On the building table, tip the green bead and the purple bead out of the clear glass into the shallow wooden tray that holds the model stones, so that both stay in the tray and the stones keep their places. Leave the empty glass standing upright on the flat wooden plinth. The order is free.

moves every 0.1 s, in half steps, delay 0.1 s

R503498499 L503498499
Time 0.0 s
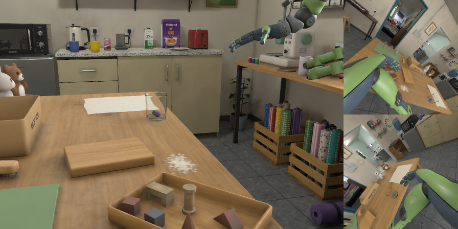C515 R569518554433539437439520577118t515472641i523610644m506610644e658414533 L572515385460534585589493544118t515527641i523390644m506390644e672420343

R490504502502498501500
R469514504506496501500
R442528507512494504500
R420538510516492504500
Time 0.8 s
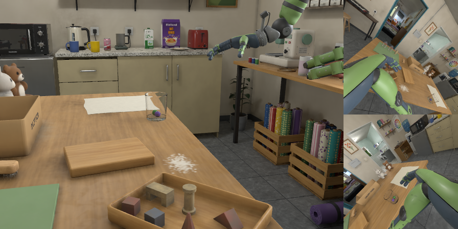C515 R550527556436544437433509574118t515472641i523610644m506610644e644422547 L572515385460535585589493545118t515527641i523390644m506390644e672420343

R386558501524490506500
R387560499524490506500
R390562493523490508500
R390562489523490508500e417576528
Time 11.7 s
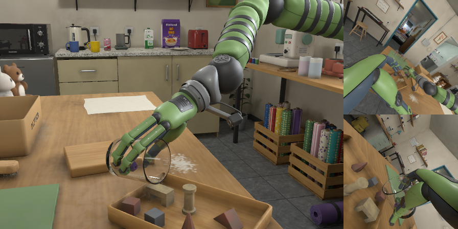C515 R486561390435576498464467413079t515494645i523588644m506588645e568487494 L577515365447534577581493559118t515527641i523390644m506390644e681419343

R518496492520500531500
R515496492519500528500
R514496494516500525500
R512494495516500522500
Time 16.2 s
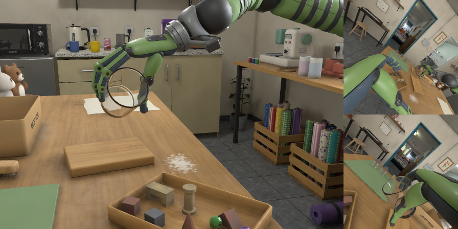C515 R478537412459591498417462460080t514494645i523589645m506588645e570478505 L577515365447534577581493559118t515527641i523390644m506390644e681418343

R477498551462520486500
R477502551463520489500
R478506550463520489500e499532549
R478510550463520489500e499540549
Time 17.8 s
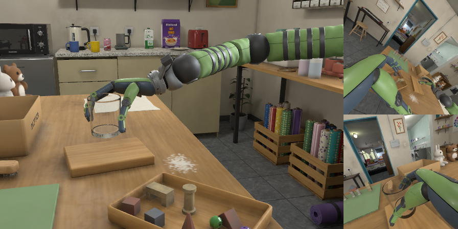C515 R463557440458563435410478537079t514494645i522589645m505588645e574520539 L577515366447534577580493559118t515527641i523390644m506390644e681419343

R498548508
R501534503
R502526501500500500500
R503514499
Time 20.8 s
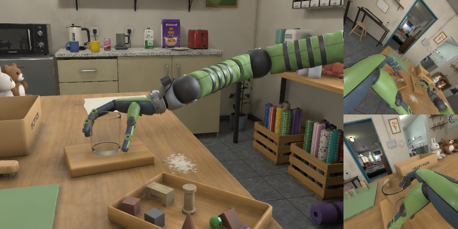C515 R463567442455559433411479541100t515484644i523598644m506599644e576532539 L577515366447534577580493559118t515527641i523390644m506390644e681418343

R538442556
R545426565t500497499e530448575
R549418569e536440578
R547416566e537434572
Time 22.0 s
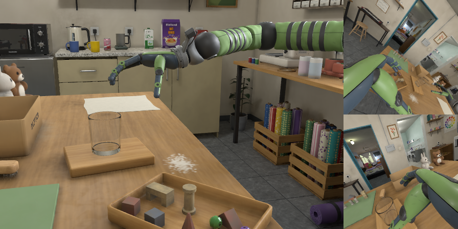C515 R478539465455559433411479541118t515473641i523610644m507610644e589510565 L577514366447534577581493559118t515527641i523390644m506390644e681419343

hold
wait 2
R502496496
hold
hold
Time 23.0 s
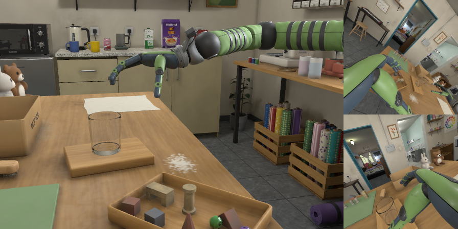C515 R478540465455559433411479541118t515473641i523610644m507610644e589510565 L577515366447534577580493559118t515527641i523390644m506390644e681418343

hold
hold
hold
hold
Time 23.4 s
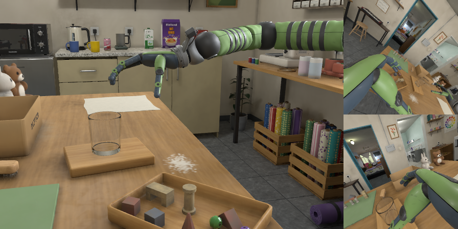C515 R478540465455559433411479541118t515473641i523610644m507610644e589510565 L577515366447534577580493559118t515527641i523390644m506390644e681418343

done
